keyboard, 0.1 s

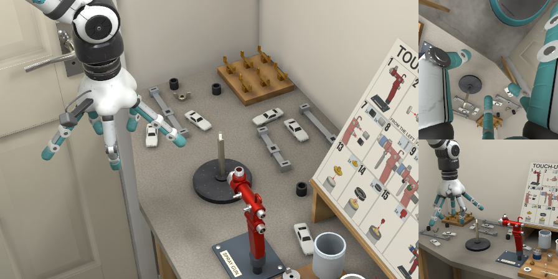R -199 796 912, 0 100 0, -10 0 100, 84, tips 0 -56 147, 113 -37 129, 27 38 147, -27 38 147, -113 -37 129. Base. Camera 1030, -3 66 75, 100 4 0

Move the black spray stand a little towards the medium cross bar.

> a1 r1 x21 thumb 0 4 0 middle -2 -3 0 ring 2 -3 0 B 2 1 0.0
